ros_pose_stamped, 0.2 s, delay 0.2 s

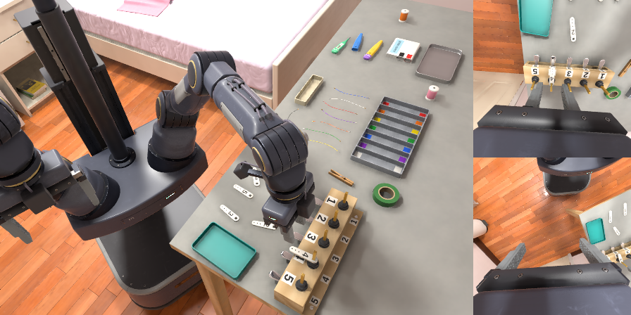R 408 -178 303, 0 0 -100, 0 100 0, 110. L 621 174 168, 15 6 -99, -36 93 0, 37. Base. Camera 876 -85 827, -56 32 -77, 58 81 -8
right_pose: {position: {x: 0.4083, y: -0.1782, z: 0.3033}, orientation: {x: 0.000, y: -1.000, z: 0.000, w: 0.001}}
right_gripper: {position: 0.1100}
left_pose: {position: {x: 0.6206, y: 0.1737, z: 0.1683}, orientation: {x: -0.182, y: 0.980, z: 0.015, w: 0.079}}
left_gripper: {position: 0.0372}
base: {forward: 0.0000, left: 0.0000, turn_left: 0.000}

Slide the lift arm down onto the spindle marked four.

right_pose: {position: {x: 0.4085, y: -0.1780, z: 0.3032}, orientation: {x: 0.000, y: -1.000, z: 0.000, w: 0.000}}
left_pose: {position: {x: 0.5947, y: 0.1639, z: 0.1978}, orientation: {x: -0.182, y: 0.980, z: 0.016, w: 0.078}}
base: {forward: 0.0001, left: -0.0001, turn_left: -0.001}
